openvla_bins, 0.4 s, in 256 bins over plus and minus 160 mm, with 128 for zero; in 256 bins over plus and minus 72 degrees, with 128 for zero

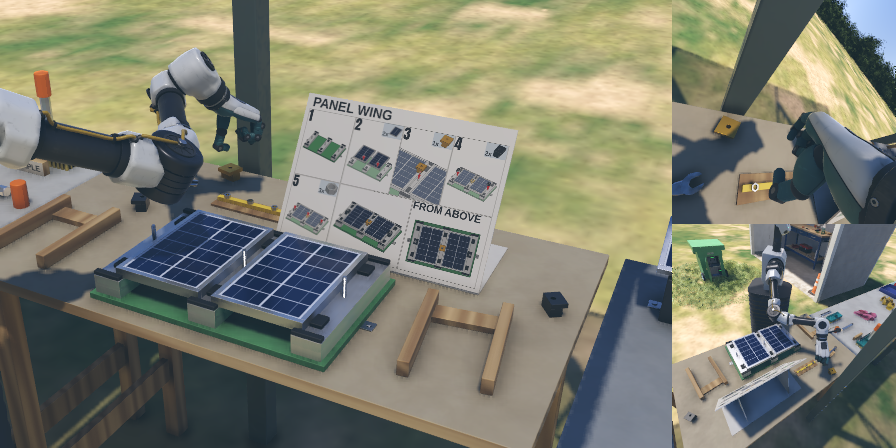R -206 -159 1787, -2 88 47, 80 -27 54, 30, tips 16 16 107, 16 78 107, 6 43 74, -10 40 66, -22 39 60. Base. Camera 811, 2 -88 -47

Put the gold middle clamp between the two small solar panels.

130 129 128 128 128 128 79 128 128 128 128 128 128 128 128 128 128 128 128 128 128 128 111 108 145
